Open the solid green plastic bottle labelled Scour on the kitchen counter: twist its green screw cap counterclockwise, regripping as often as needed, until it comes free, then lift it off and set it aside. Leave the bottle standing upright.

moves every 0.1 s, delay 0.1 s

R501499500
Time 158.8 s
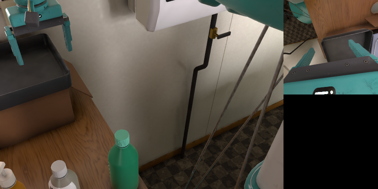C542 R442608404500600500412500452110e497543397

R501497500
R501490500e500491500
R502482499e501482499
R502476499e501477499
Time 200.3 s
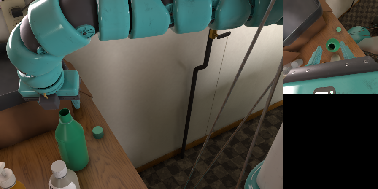C542 R456626376499591541600500503058e509553359

R501519501500500500482
R502514501
R502508501
R501503500
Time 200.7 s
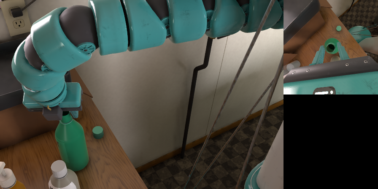C542 R456632377499591541600500503040e509557359

R500501500
hold
R501500500500500501460
hold
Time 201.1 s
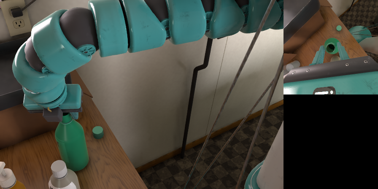C542 R456632377499591541600500503040e509557359

R501499500
hold
hold
hold
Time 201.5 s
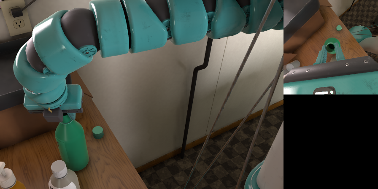C542 R456632376499591541600500503026e509557359

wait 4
R500499502
hold
hold
hold
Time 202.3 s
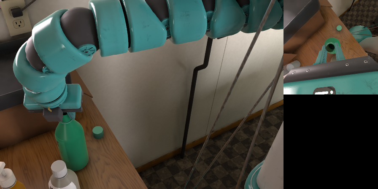C542 R456632377499591541600500503026e509557359

R500496500
R500493500
R501491500
R502491500
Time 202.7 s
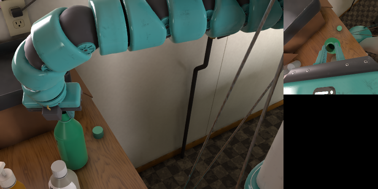C542 R455631377498591541600500503026e509556359

R502492500
R501495500500500500500
hold
hold
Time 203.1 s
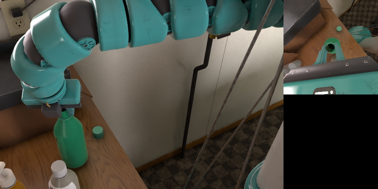C542 R455629377498591541600500503026e509555359

R505498499500504500500
R509498496500508500500
R515498493500513500500
R520498491500517500500
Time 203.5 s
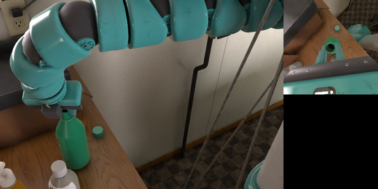C542 R459629375504591541600500492026e509556358

R522498489500519501500e501486495
R523498489500519501500
R524497488500519500500
R522497489500520500500
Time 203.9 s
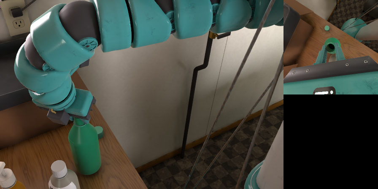C542 R468629370515591538593500464026e510554356

R521498489500520501500
R522499490500520500500e497478502
R521499490500519500500e496478502
R520496490500520500500
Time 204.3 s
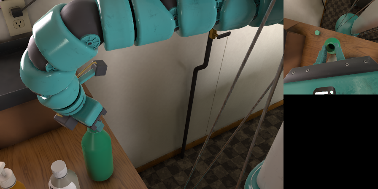C542 R477630366525591533579500439026e510549356

R518498491500520500500e501493503
R516500492500518500500e497491505
R512502494500516500500e498494505
R509503496500513500500e499501504
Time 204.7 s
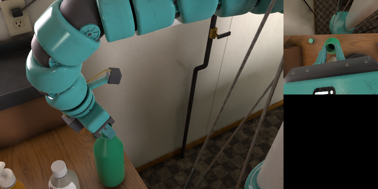C542 R483630362532591525560500420026e510547358

R506503498500508500500e500505502
R503502499500504500500
hold
hold
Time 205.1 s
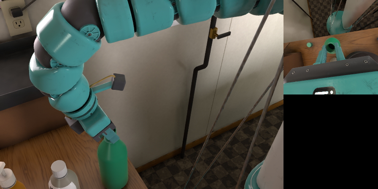C542 R485632362534591522553501415026e510549359

hold
R500500501
R501502501500500500526
R501502501
hold
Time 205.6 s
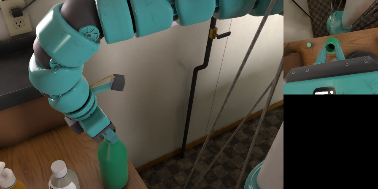C542 R485632362534591522553500415027e510549359

hold
R501498500500500500504
R500487500
R498475500500500500506
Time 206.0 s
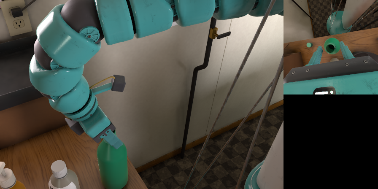C542 R485632362535591522553500415056e510548359

R494466500500498500500
R489462503500496501508
R479460506498495503500e494478505
R471463508495494506506e493479510
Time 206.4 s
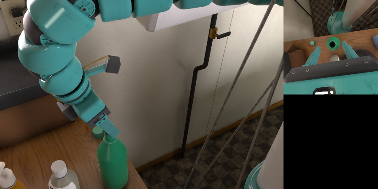C542 R481617362532592523556501417070e509537360

R467471510494494508500
R469479510494495508500
R480489507496497505500
hold
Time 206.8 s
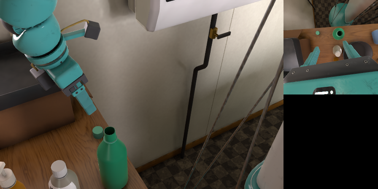C542 R467606366521596517562500422076e506531365

hold
hold
hold
hold
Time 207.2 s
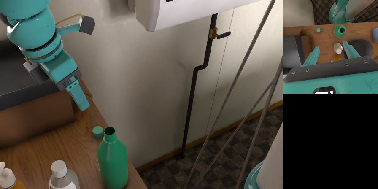C542 R466606366520597516563500422076e506531365

hold
hold
hold
hold
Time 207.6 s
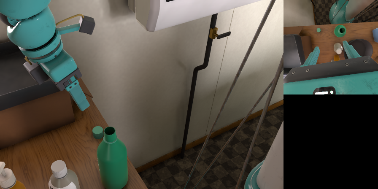C542 R466606366520597516563500422076e506531365

hold
hold
hold
hold
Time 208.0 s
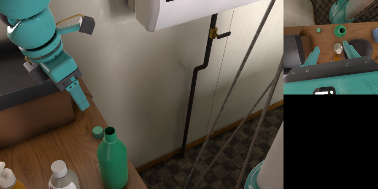C542 R466606366520597516563500422076e506531365

hold
hold
hold
hold
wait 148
done
